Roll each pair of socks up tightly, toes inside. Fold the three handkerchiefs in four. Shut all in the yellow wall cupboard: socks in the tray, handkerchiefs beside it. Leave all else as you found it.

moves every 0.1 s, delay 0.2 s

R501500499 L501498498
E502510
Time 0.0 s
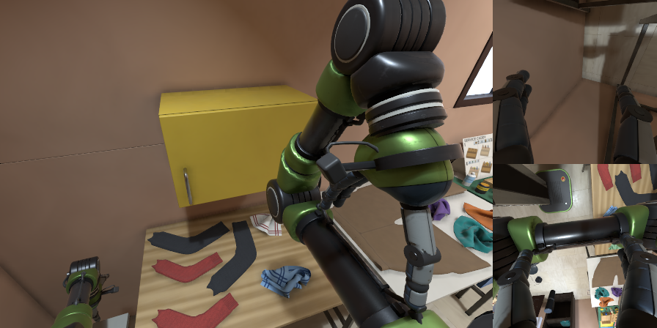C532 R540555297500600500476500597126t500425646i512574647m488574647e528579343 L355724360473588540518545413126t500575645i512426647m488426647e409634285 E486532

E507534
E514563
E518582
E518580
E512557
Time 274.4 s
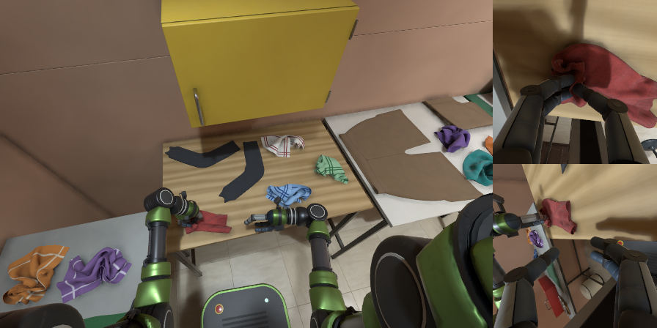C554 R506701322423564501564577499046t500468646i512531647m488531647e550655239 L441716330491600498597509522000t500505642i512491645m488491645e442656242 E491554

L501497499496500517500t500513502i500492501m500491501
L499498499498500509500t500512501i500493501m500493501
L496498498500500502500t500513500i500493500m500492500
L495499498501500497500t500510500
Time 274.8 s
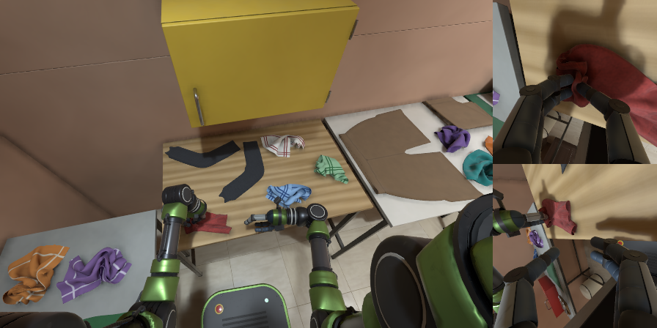C554 R506701322423564501564577499046t500468646i512531647m488531647e550655239 L441715330467594492592534521007t500513645i512488646m488488646e443656244 E491554

L494499498501500496500t500510500i500494500m500494500
L495499498501500495500t500503500
L495498498501500495500t500501500i500494500m500494500
L495498498502500495500t500499500m500496500
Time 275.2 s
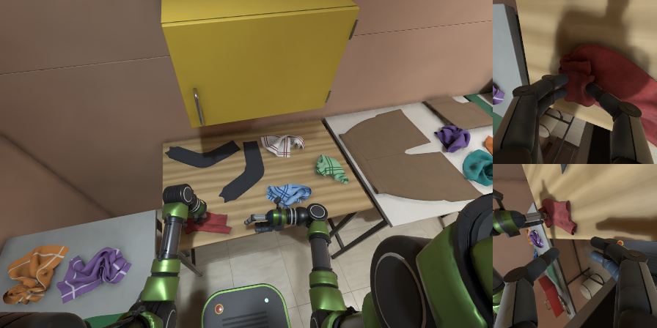C554 R506701322423564501564577499046t500468646i512531647m488531647e550655239 L440715329467594492592534521029t500526645i512481646m488480646e443656244 E491554

L495499498502500494500t500499500i500497500
L495500498502500491500
L495502498503500488500t500502500i500497500m500497500
L495502498503500486500i500497500
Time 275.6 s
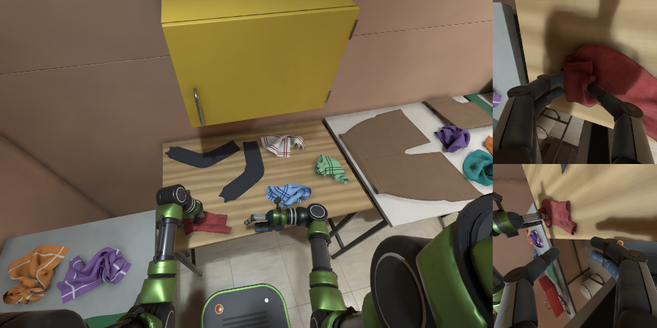C554 R506701322423564501564577499046t500468646i512531647m488531647e550655239 L438714329472596494593528522035t500527645i512476646m488475646e442656242 E491554

L496503498504500485500
L496502498504500485500
L496503498503500486500
L498503499503500487500
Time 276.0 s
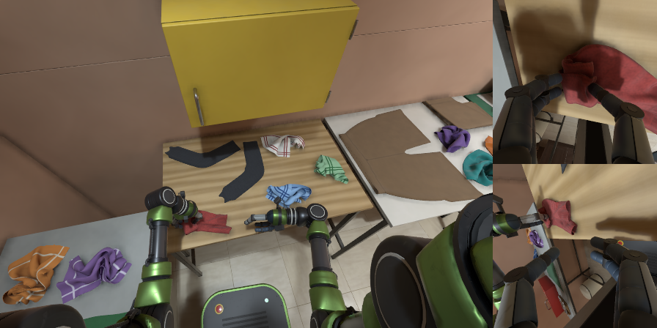C554 R506701322423564501564577499046t500468646i512531647m488531647e550655239 L437715329487599497596514522039t500529645i512473647m488473646e442656241 E491554

L499503499502500489500
L500502499503500489500
L500502499502500491500
L500501499
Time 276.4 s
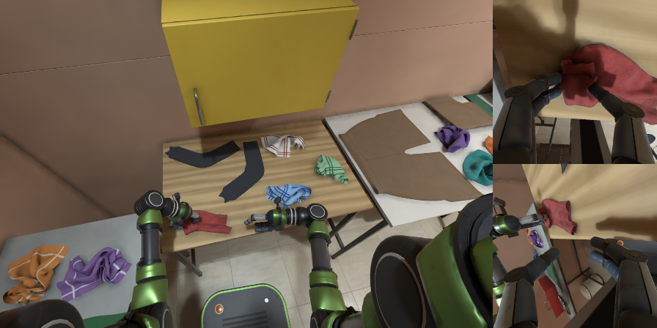C554 R506701322423564501564577499046t500468646i512531647m488531647e550655239 L436716329502600500597498523040t500529645i512472647m488472646e441656241 E491554

hold
hold
hold
L499498499502500494500
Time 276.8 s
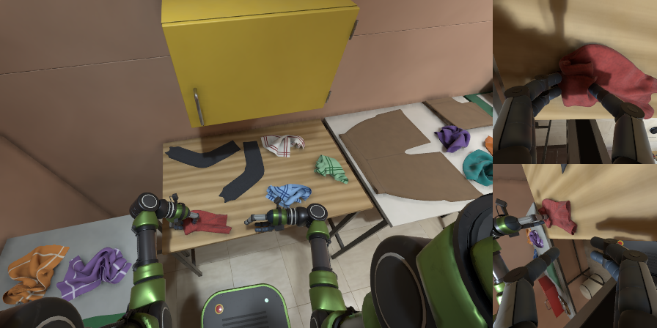C554 R506701322423564501564577499046t500468646i512531647m488531647e550655239 L437717329510599502597490523040t500529645i512472647m488472646e441656242 E491554

L499496499503500488500t500503500i500497500m500497500
L498495499504500483500
L498495499504500481500t500502500
L496495498505500480500
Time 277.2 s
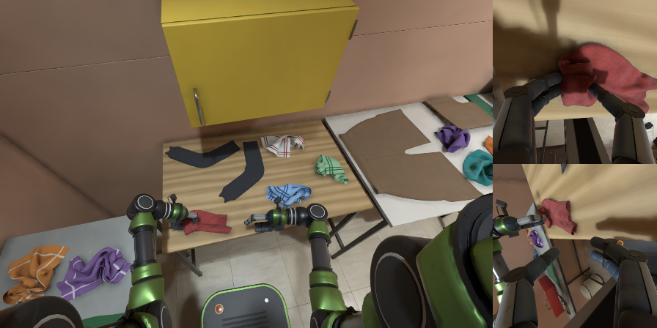C554 R506701322423564501564577499046t500468646i512531647m488531647e550655239 L436716329518598504596482522042t500530645i512471647m488471647e440656242 E491554

L495495498505500479500i500501500m500501500
L494496498505500479500t500495499i500504499m500504499
L494496498505500479500t500490498i500508499m500507499
L494497498504500481500t500497500i500503500m500503500
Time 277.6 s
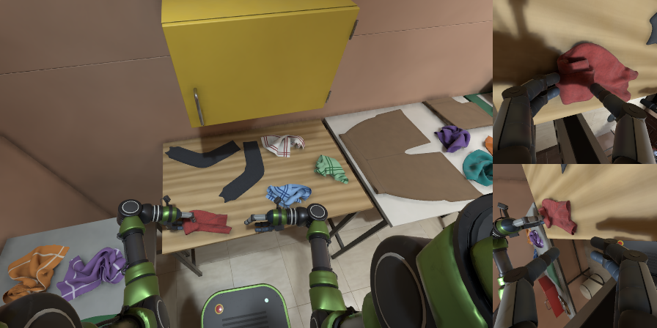C554 R506701322423564501564577499046t500468646i512531647m488531647e550655239 L436715329540591509589459521045t500531645i512470647m488470647e438656244 E491554

L493498498504500483500t500498500i500502500m500502500
L494500498503500485500t500494499i500505499m500506499
L494500498503500486500t500497501i500504501m500504501
L494501498503500486500t500497501
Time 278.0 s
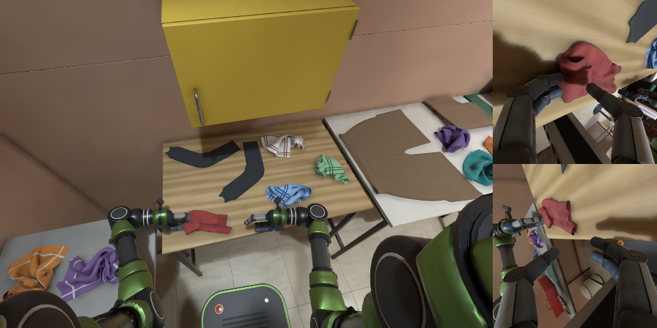C554 R506701322423564501564577499046t500468646i512531647m488531647e550655239 L434714328558580514578440518034t500526645i512475646m488474646e435655248 E491554

L494500498503500487500t500499500i500501500m500501500
L496500498502500491500t500492498i500506498m500506498
Lt500500501i500501500m500501500
Lt500502501
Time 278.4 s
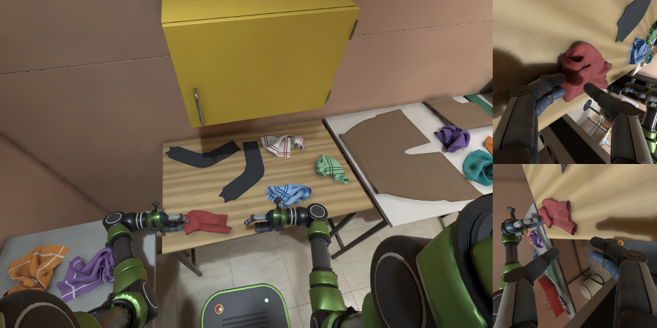C554 R506701322423564501564577499046t500468646i512531647m488531647e550655239 L432714328570569516567428516026t500521645i512479646m488479646e430654252 E491554

hold
hold
hold
L502499500499500505500t500503500i500497500m500497500
L505499501498500510500t500504500i500496500m500496500
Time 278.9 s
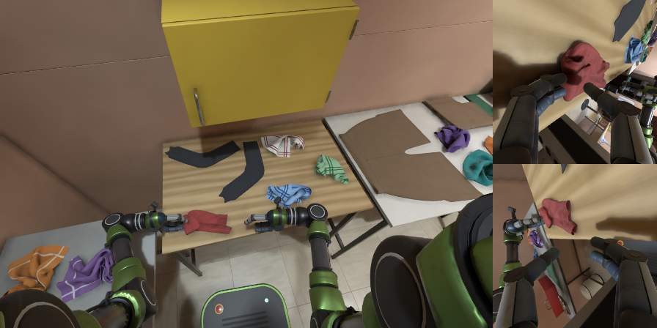C554 R506701322423564501564577499046t500468646i512531647m488531647e550655239 L432714328572568517566426515025t500522645i512480647m488480647e429653254 E491554

L507499501497500514500t500505500i500494500m500494500
L508499500497500515500i500496500m500496500
L508498500497500516500t500505500i500494500m500495500
L508498500497500516500i500496500
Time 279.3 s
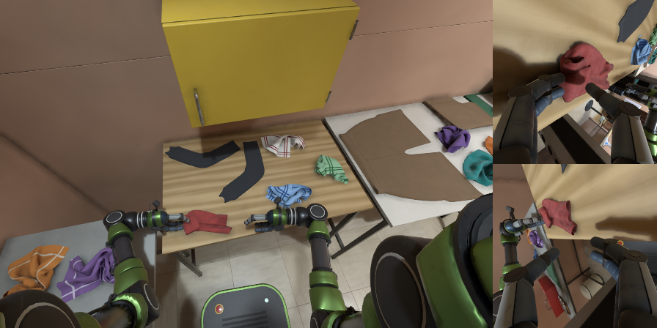C554 R506701322423564501564577499046t500468646i512531647m488531647e551655239 L433714328566574515572432517033t500525646i512476647m488476647e432654251 E491554

L508498501497500516500t500506500i500494500m500494500
L507499501497500515500t500503500i500497500m500496500
L506500501497500513500t500505500i500495500m500495500
L506500501498500511500m500496500
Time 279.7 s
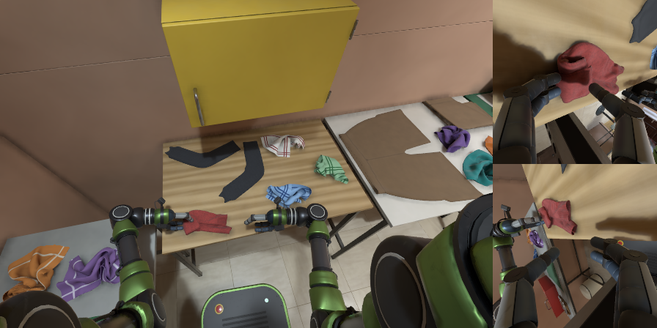C554 R506701322423564501564577499046t500468646i512531647m488531647e550655239 L435714328551585512583447519043t500531646i512470647m488471647e436655247 E491554

L506501501498500510500t500505500i500495500m500495500
L505501501498500509500
L505501500498500509500t500504500i500496500m500496500
L505501500498499509500t500504500i500496500m500496500
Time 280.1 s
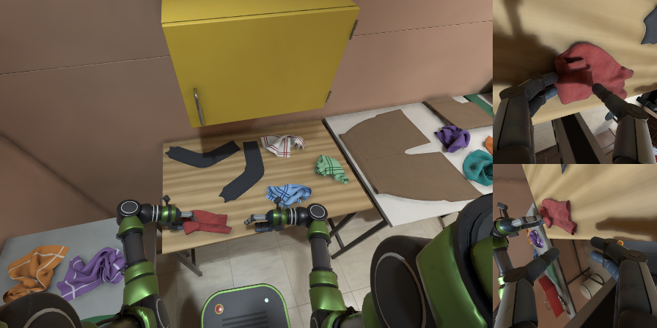C554 R506701322423564501564577499046t500468646i512531647m488531647e550655239 L437714329539592509589460520053t500535646i512466647m488466647e438656244 E491554

L506501500498500509500t500504500i500496500m500496500
L505501500498500509500
L505502500498500510500i500498500
L504503500498500511500
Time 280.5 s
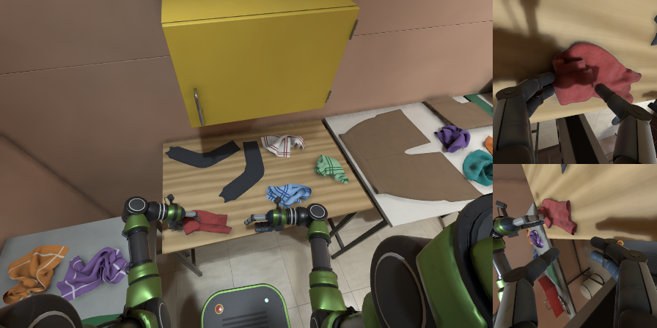C554 R506701322423564501564577499046t500468646i512531647m488531647e550655239 L438715329529595507593470522062t500540646i512461647m488461647e440656243 E491554

L504504500498500513500
L503504500497500512500i500501500
L501503499498500509500t500496500i500503500m500503500
L498502499499500504500t500497500
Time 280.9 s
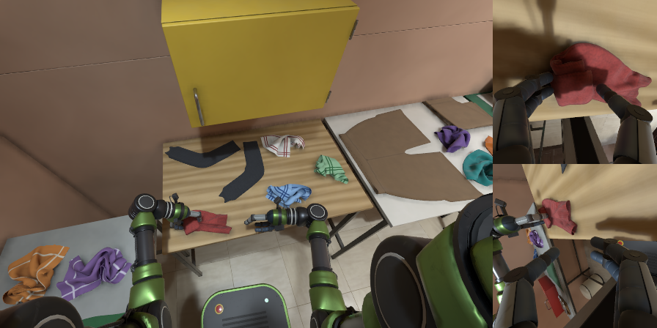C554 R506701322423564501564577499046t500468646i512531647m488531647e550655239 L439716329517598504596483522065t500541646i512460647m488460647e441656242 E491554

L497501498t500497500
L496500498501500499500t500492499i500507499m500507499
L497499498t500499500i500501500m500501500
L497499499t500492499i500506499m500506499
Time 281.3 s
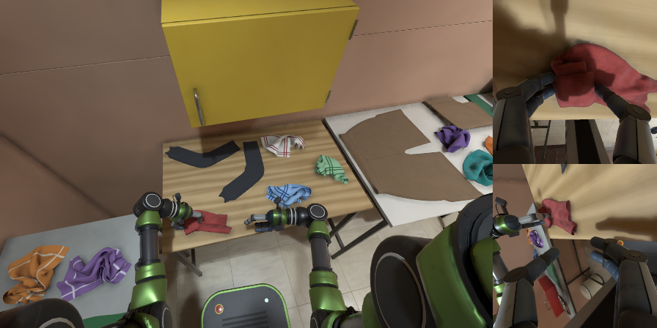C554 R506701322423564501564577499046t500468646i512531647m488531647e550655239 L439717329510600502597490522059t500539646i512462647m488462647e441656242 E491554

L497499499500500499500t500487498i500511499m500511499
L496500499t500483496i500514498m500514498
L496500498500500498500t500485496i500513498m500513498
L496500498t500488497i500511498m500511498
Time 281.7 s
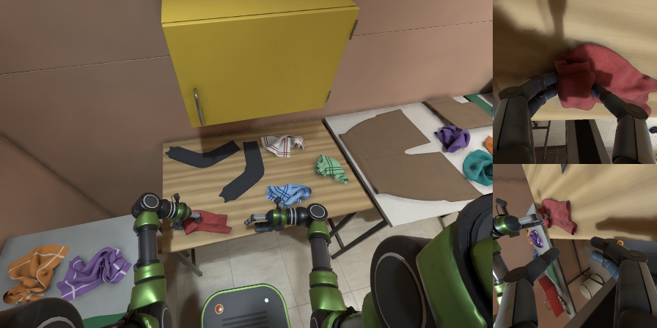C554 R506701322423564501564577499046t500468646i512531647m488531647e550655239 L438717329511599503597489522044t500530645i512469646m488469646e441656242 E491554

L497499498t500494499i500507499m500507499
L497499498501500499500t500499502i500503501m500503501
Lt500502502
Lt500503502i500499501m500499501
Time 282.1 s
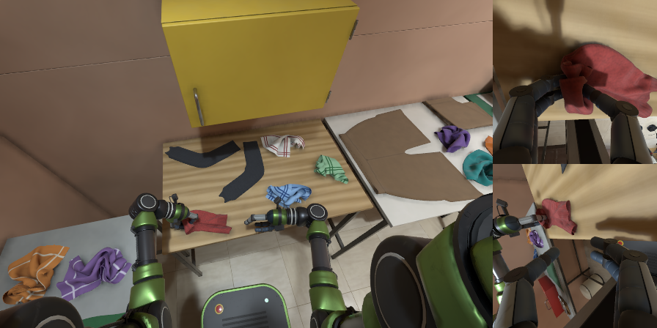C554 R506701322423564501564577499046t500468646i512531647m488531647e550655239 L437717329512599503597487522015t500514641i512482644m488483644e441656242 E491554

Lt500502502m500499501
Lt500502502i500499501
Lt500502501m500499501
hold
hold
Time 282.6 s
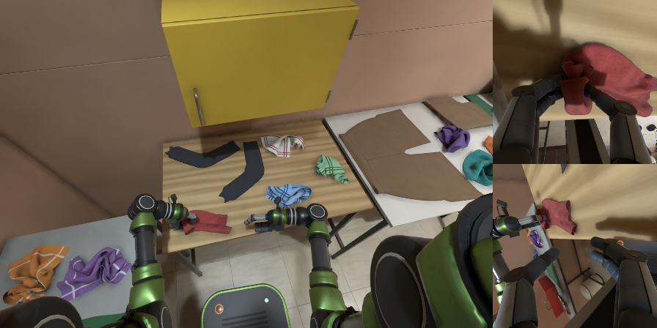C554 R506701322423564501564577499046t500468646i512531647m488531647e550655239 L436717329513599503597486522020t500518645i512481646m488482646e441656242 E491554

L500498500499500505500
L501496500497500510500
L502495500496500514500
L503494500496500516500
L503494500496500518500i500499500
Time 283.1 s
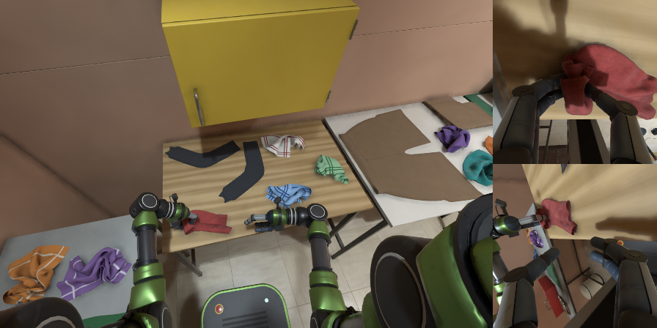C554 R506701322423564501564577499046t500468646i512531647m488531647e550655239 L436717329507600502597493522020t500519644i512481646m488481646e441656242 E491554

L503494500496500519500
L503495500496500520500m500499500
L503495500496500520500t500501501
L504495500495501521500
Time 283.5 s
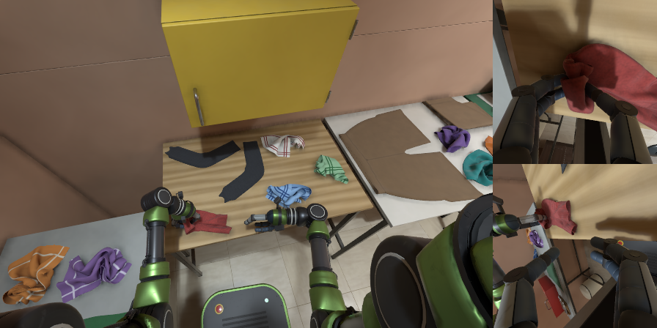C554 R506701322423564501564577499046t500468646i512531647m488531647e550655239 L436715329486599496596514522021t500519644i512481646m488481646e442656242 E491554

L504495500495501521500
L505495500495502521500
L505495501496502521500
L505496501496502521500
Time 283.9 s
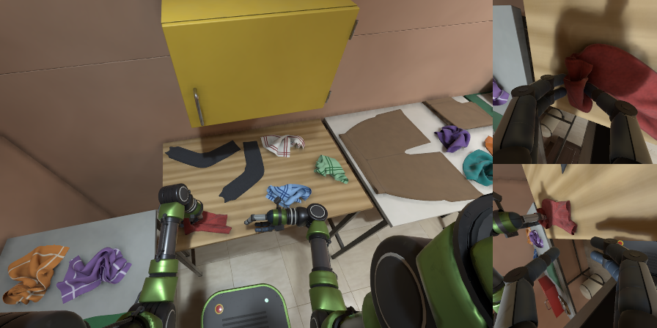C554 R506701322423564501564577499046t500468646i512531647m488531647e550655239 L437714329463593491590538520023t500520645i512481646m488481646e442656243 E491554

L505497500496502521500
L505498500496502521500
L505498500497502520500
L504499500497502519500
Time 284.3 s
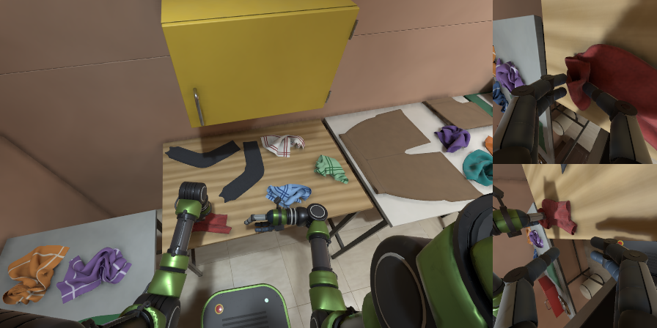C554 R506701322423564501564577499046t500468646i512531647m488531647e550655239 L438712329442581488579559515023t500520645i512481646m488481646e444655247 E491554

L504499500497502518500
L504499500497502517500
L504500500497502515500
L503500500499502511500
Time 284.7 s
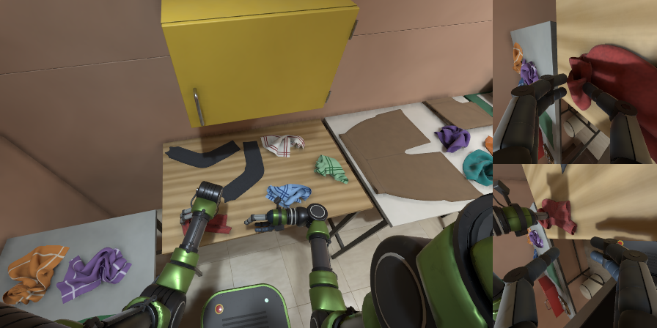C554 R506701322423564501564577499046t500468646i512531647m488531647e550655239 L439712329426565486564576511023t500520645i512481646m488481646e447655251 E491554

hold
L500499499
L499499499500500500500
hold
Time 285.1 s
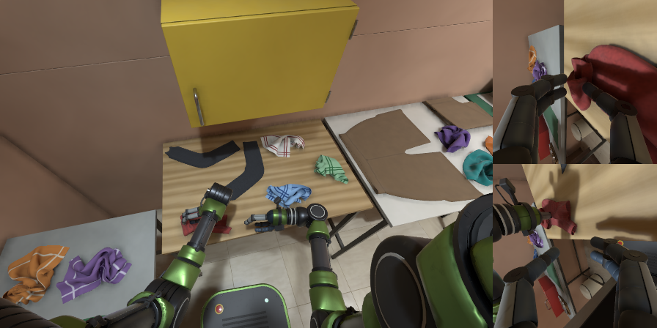C554 R506701322423564501564577499046t500468646i512531647m488531647e550655239 L440711329418556487555583509023t500520645i512481646m488481646e449654254 E491554

hold
hold
L500499499501499492500
L500499498503498485500
L499498498504498479500t500501500
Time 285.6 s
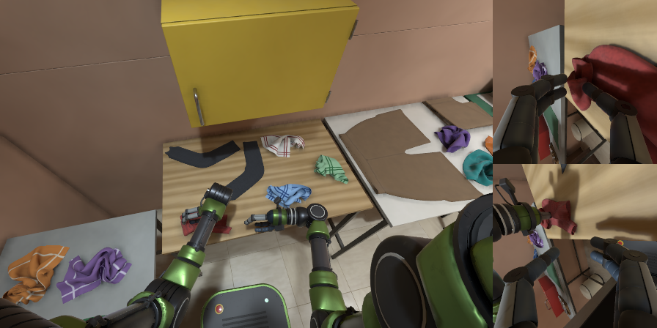C554 R506701322423564501564577499046t500468646i512531647m488531647e550655239 L439711330418556487555583509023t500520645i512481646m488481646e449654254 E491554

L498498497504498477500t500502500i500498500m500498500
L498498498504498476500t500503500i500497500m500497500
L498498498504498476500
L498499499504499477500
